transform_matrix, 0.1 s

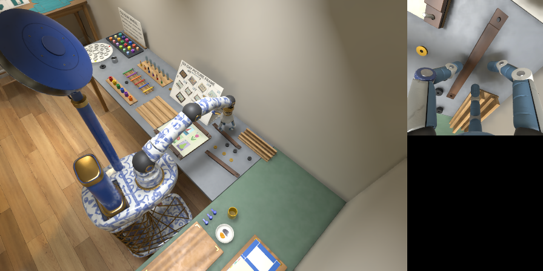R 655 94 895, -1 1 -100, 99 10 -1, 50, tips 0 -33 146, 28 16 147, -28 17 147. Base. Camera -32 -663 2186, 33 49 -81, 83 -56 0
matrix: -0.101 0.995 -0.010 0.655 0.995 0.102 0.015 0.094 0.016 -0.008 -1.000 0.895; gripper: 0.050; thumb: 0.000 -0.033 0.146; index: 0.028 0.016 0.147; middle: -0.028 0.017 0.147
base: 0.000 0.000 0.000

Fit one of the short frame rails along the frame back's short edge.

matrix: -0.102 0.995 -0.006 0.658 0.995 0.102 0.005 0.091 0.005 -0.006 -1.000 0.880; index: 0.028 0.017 0.147; middle: -0.029 0.017 0.147
